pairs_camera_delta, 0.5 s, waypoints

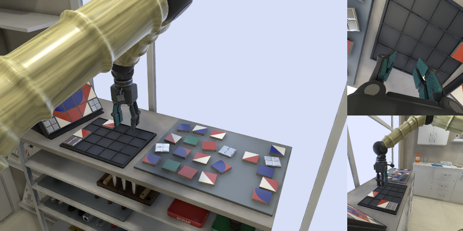R -174 21 1105, -1 86 50, -95 -16 26, 55. Camera 630, 1 -87 -50

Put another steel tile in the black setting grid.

position x=+129 y=+55 z=-83 rotation rx=-0.2 ry=-13.5 rz=-7.7
